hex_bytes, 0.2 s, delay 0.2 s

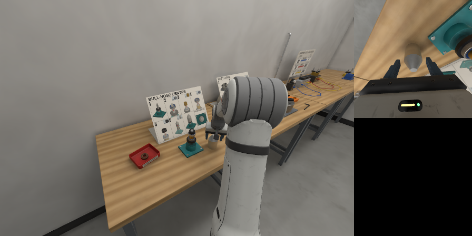R 215 529 629, 6 95 32, -98 0 19, 70. Camera 609, 0 53 85, 100 0 0

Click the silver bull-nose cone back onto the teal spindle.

8078008A58008008005D4
